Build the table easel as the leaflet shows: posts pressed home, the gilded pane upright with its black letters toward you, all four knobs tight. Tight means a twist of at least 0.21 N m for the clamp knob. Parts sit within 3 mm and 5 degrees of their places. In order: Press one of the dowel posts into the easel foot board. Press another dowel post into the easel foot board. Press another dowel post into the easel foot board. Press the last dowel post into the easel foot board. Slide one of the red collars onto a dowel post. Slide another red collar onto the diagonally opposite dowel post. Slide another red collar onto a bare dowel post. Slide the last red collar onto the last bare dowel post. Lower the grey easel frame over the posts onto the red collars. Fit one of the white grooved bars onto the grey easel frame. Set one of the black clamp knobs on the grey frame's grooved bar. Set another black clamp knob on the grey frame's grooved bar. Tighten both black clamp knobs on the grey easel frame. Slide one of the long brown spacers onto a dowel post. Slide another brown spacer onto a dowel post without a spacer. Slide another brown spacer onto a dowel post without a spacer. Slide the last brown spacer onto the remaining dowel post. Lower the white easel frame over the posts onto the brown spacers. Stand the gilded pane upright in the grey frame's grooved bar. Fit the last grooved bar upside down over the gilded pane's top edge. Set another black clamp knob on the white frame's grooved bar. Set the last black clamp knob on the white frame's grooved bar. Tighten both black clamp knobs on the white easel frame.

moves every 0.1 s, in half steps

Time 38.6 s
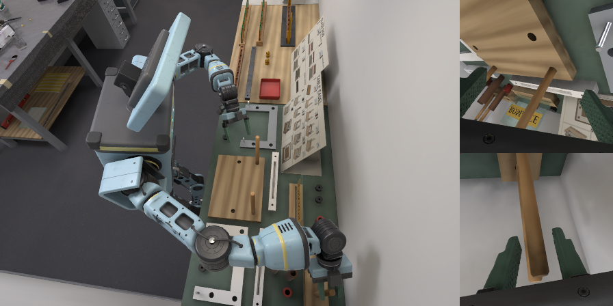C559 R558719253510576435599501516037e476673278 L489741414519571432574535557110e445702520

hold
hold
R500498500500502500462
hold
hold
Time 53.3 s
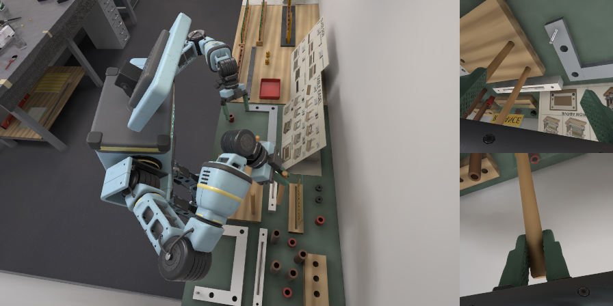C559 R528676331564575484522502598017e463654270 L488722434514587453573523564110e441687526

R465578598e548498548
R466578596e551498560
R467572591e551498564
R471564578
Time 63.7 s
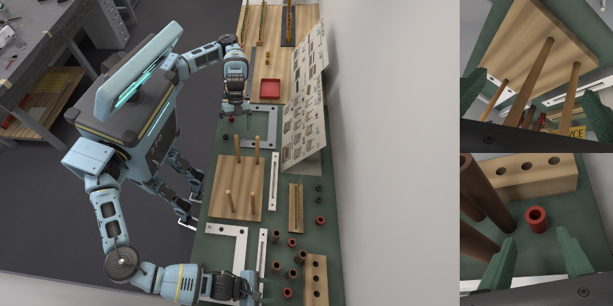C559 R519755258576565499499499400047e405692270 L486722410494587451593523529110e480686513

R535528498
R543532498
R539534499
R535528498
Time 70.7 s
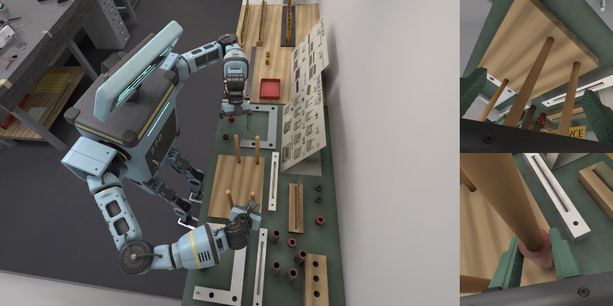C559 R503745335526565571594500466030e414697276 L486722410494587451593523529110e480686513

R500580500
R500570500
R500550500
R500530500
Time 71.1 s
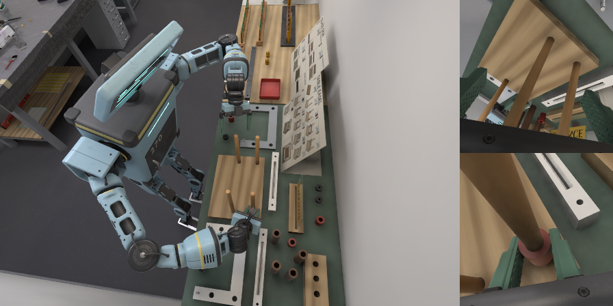C559 R503759335526565572594500466030e415704278 L486722410494587451593523529110e480686513

R500512500
hold
hold
R500502500500500500516
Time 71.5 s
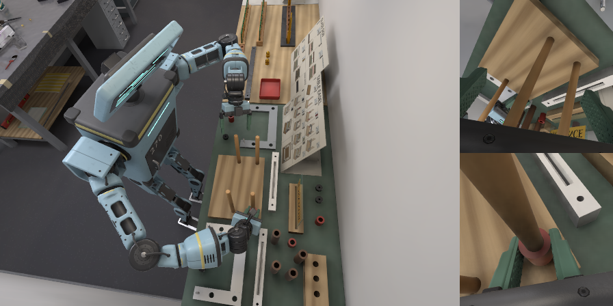C559 R503761335526565572594499466030e415705279 L486722410494587451593523529110e480686513

hold
hold
hold
R498492494
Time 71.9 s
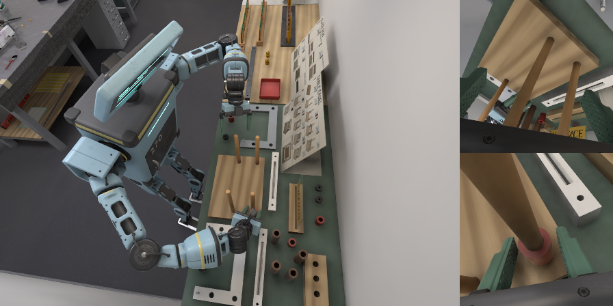C559 R503761335526565572594500466046e415705279 L486722410494587451593523529110e480686513

R492482481
R487464464
R482446447
R486430439493510504500
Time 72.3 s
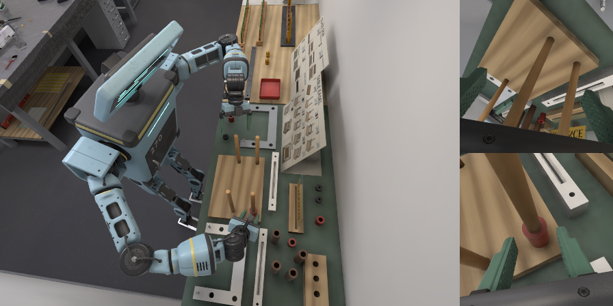C559 R500752326527566571594500465046e411701275 L486722410494587451593523529110e480686513

R499418442480528510500
R509412447472542517500
R512414450467550522500e497402490
R513420452467554529500
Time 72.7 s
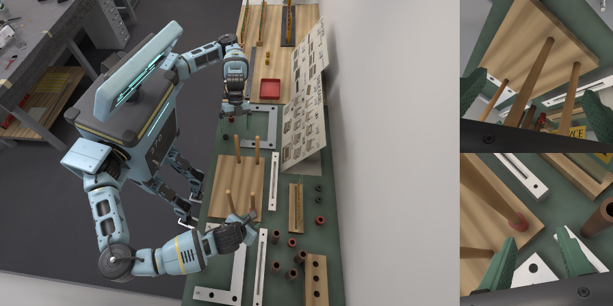C559 R502733314536583543577499436046e407684270 L486722410494587451593523529110e480686513

R511420453470556532500
R508426456474552533500
R506434463479544529500
R503452474486532523500
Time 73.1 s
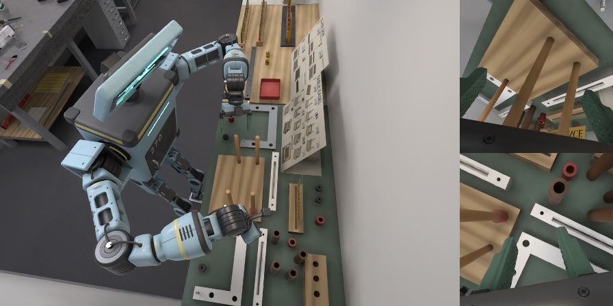C559 R504717305528595514549499413046e413667274 L486722410494587451593523529110e480686513

R501468483490522516500
R499484490495512510500
hold
R500500500
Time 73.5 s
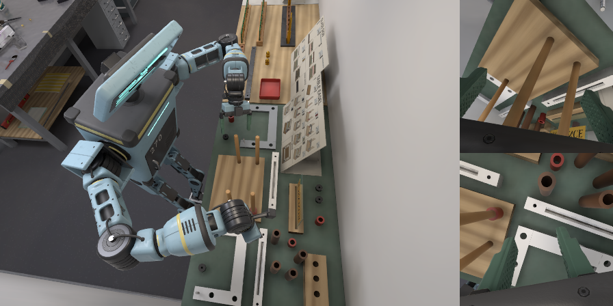C559 R504714303523597509542498409046e416664277 L486722410494587451593523529110e480686513

hold
hold
B501499504
B504496515
B508492531
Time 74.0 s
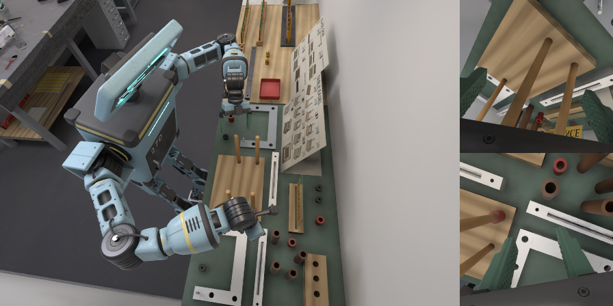C559 R508714306523597509545498411046e419664277 L486722412495587450592523532110e478686514

B511488546
B514485558
B517483565
B518482569
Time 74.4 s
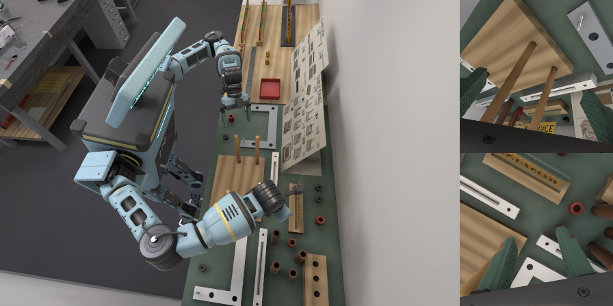C559 R528714321521597513560498420046e444664277 L488722422504587451585523548110e463686520

B517482568
B515484562
B513487553
B510490540
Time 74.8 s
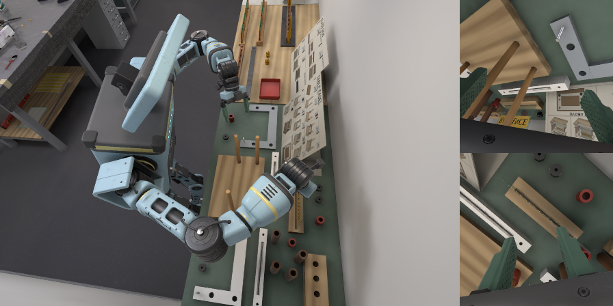C559 R546714340518597517574498432046e472664282 L488722432513587452575523563110e445686524

B506493525
hold
hold
hold
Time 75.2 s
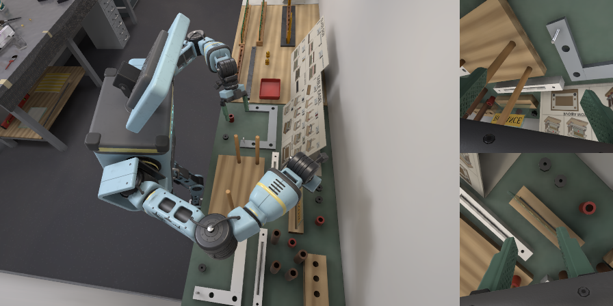C559 R548714343517597517576498434046e478664284 L488722434514587452573523564110e440686525

hold
hold
hold
hold
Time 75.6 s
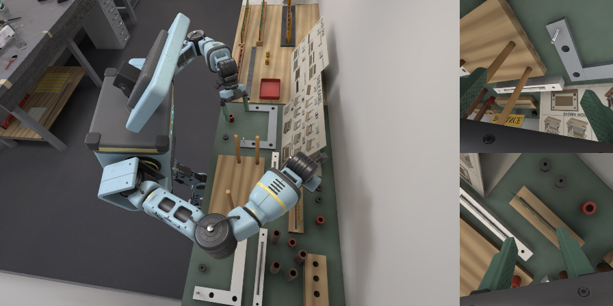C559 R548714343517597517576498434046e478664284 L488722434514587453573523565110e440686525

hold
R510504491
R522510477
R537522458
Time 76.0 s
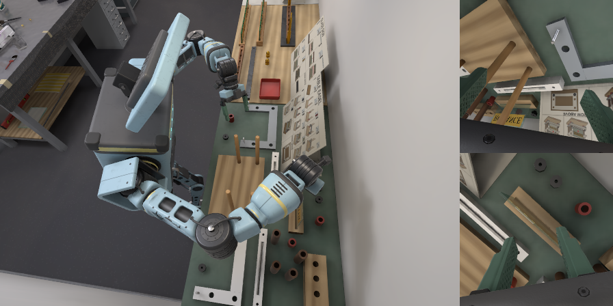C559 R552716340517597517576498435046e479665284 L488722434514587452573523565110e440686525

R551536441
R559558432
R558574435
R547588446
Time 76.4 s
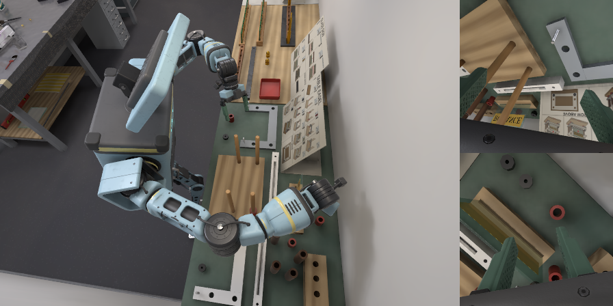C559 R564729326516597518576499435046e482672287 L488722434514587453573523565110e440686525

R536592460
R525584472
R516566483
R510546491
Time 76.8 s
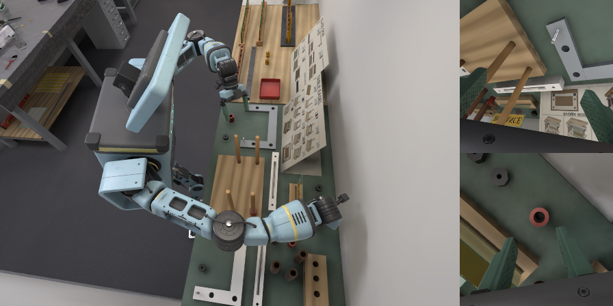C559 R568746321516597518576500435046e484682291 L488722434514587453573523565110e440686525

R505528494
R501512498
hold
R500500500
hold
R501502502
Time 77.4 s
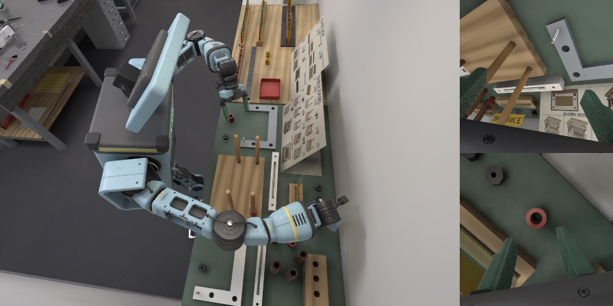C559 R569749320516597518576499435046e485684292 L488722434514587453573523565110e440686525

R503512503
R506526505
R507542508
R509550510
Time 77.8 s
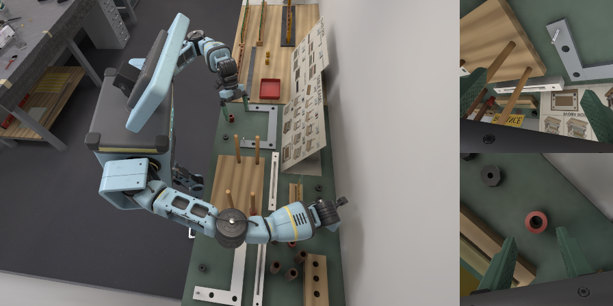C559 R570754322516597518576500435046e486687295 L488722434514587453573523565110e440686525

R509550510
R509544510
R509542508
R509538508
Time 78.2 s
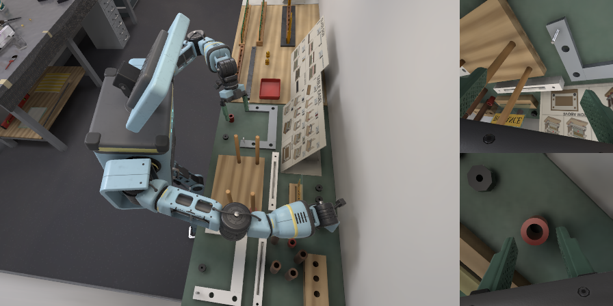C559 R571763324516597518576500435046e488694302 L488722434514587453573523565110e440686525

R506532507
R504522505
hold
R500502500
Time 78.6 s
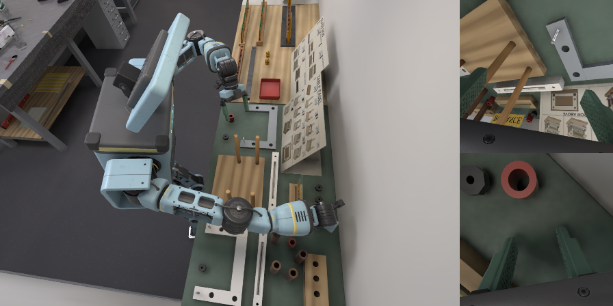C559 R572769325516597519576500435046e489697307 L488722434514587453573523565110e440686525

hold
hold
R497486497
R494466493
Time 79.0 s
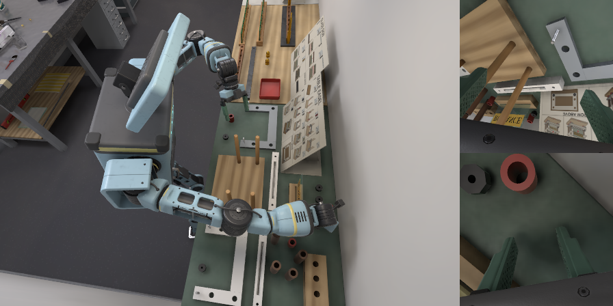C559 R572767324516597518576500435046e488696305 L488722434514587452573523565110e440686525

R491438484
R485420471
R482410447
R480412427e475446438
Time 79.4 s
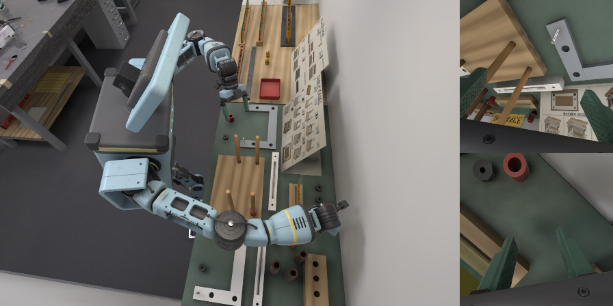C559 R569750315517597518576499435046e485686292 L488722434514587452573523564110e440686525

R473418416501494502500
R464430421499486502500
R464458448495464504500
R470484476493442504500
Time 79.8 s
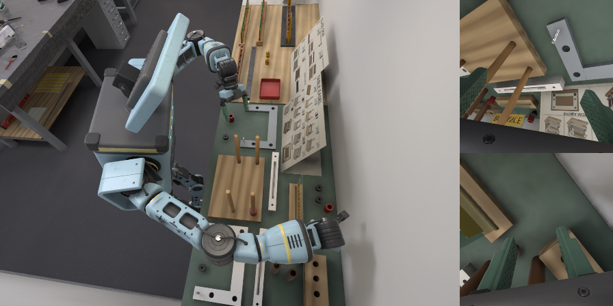C559 R562737301511598518587499451046e479678281 L487722433514587452573523565110e440686525

R472502492491432505500
R473506493491432505500
R471508494490432503500
R470512497490432501500
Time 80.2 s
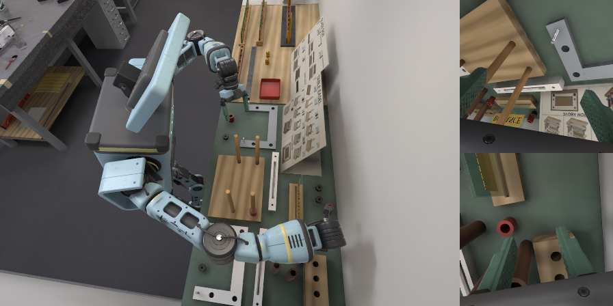C559 R556738300500599514600500501046e479679282 L488722434514587453573523565110e440686525

R468516499489432499500
R467518501489432499500
R467520501491432498500
R468520503493432496500e483496478
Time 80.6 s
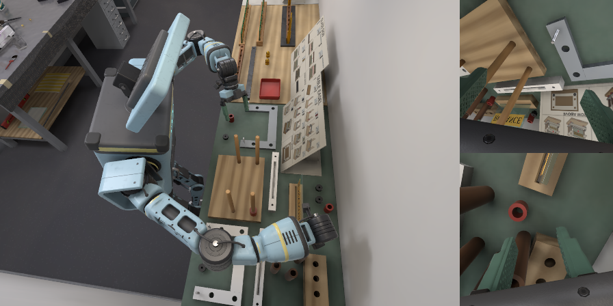C559 R549743299495600505586501550046e476679278 L488722434514587452573523564110e440686525

R468522503492432494500
R468520505492436494500
R472520504494444495500
R478514504496454495500
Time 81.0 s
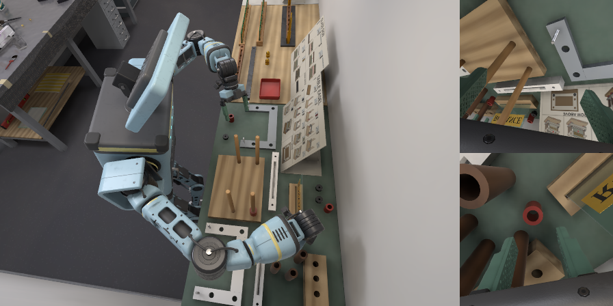C559 R543746300499600499555501584046e472679272 L488722434514587452573523565110e440686525

R486510502497468497500
R490508501499480498500
hold
hold
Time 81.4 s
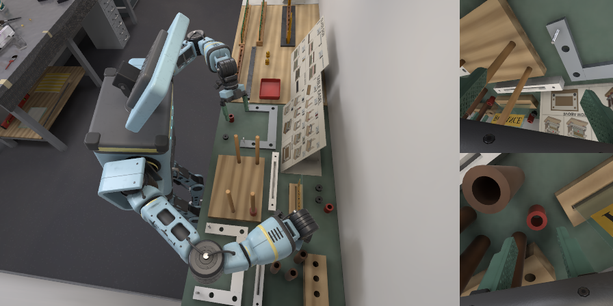C559 R541748300500600498544501590046e470680270 L488722434514587452573523565110e440686525

hold
R501512502500500500500
R499528502500498500500
R498544501
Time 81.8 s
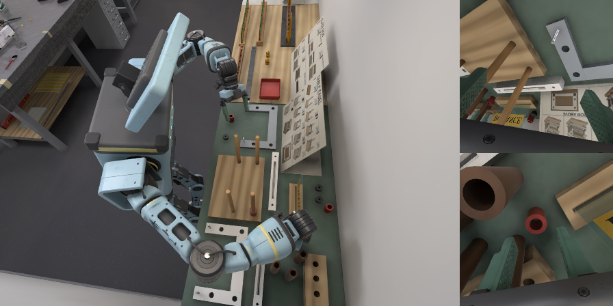C559 R541752301500600498543501590046e470681271 L488722434514587453573523565110e440686525

R498552501500498500500
R498550501
R498546501
R500542500
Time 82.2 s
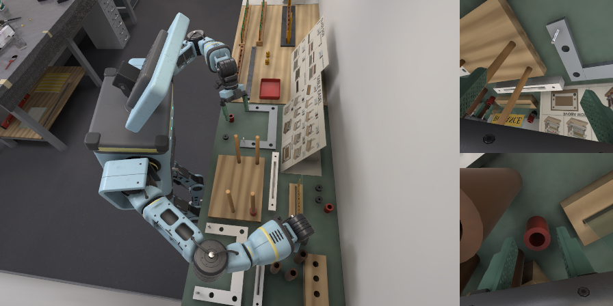C559 R540763301500600499542501591046e471686272 L488722434514587453573523565110e440686525

R500540500
R500532500
R500522500
R500510500
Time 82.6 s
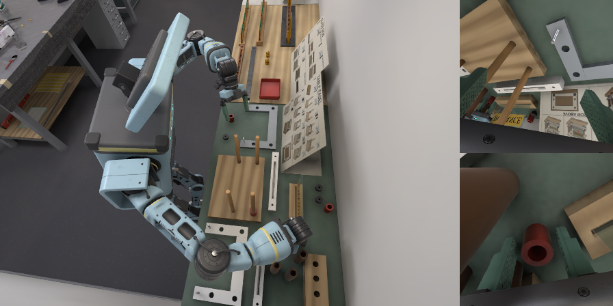C559 R540769301500600499542501591046e472689273 L488722434514587453573523565110e440686525

hold
hold
R500500500500500500460
R500500500500500500460
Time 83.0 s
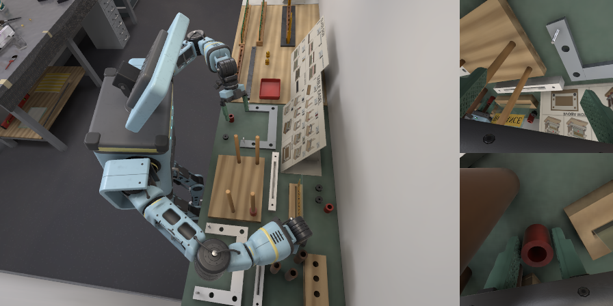C559 R540769301500600499542501591031e472689273 L488722434514587453573523565110e440686525

R500500500500500500463
hold
R500492500e502488499
R500476500
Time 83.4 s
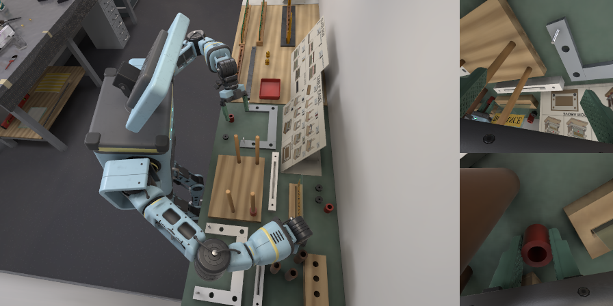C559 R540768301500600499542501591030e472688273 L488722434514587453573523565110e440686525

R500450500
R500424500
R499410502
R496406507
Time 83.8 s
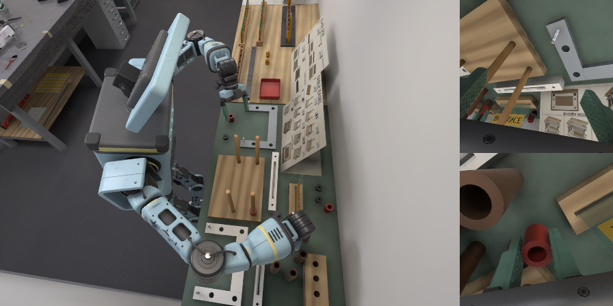C559 R540751301501600498542501591030e470682270 L488722434514587452573523564110e440686525

R492410528
R482416560
R473426585
R470432601500498500500e517464522
